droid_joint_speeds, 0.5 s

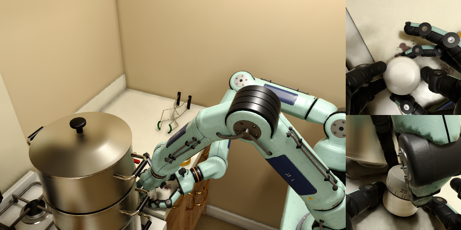R joints 11 77 33 112 -5 -62 44, 658 171 28, 70 68 -20, 71 -68 19, 79, tips 0 -40 177, 15 86 178, -15 38 181. L joints -13 36 -16 111 3 14 52, 661 175 60, 39 -20 -90, -46 -89 0, 52, tips 0 38 176, 15 -36 177, -15 -38 178. Torso joints 573. Camera 253 833 951, 34 -74 -58, -91 -42 -1

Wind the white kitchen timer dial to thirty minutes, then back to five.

[0.00, 0.00, 0.00, 0.00, 0.00, 0.00, 0.00, 0.58, 0.000, 0.000, 0.000, 0.000, 0.000, 0.000, 0.000, 0.000, 0.000, -0.52, 0.11, -0.48, 0.16, 0.39, -0.36, 0.60, 0.76, 0.000, 0.000, 0.000, 0.000, 0.000, 0.000, 0.000, 0.000, 0.000, 0.000]
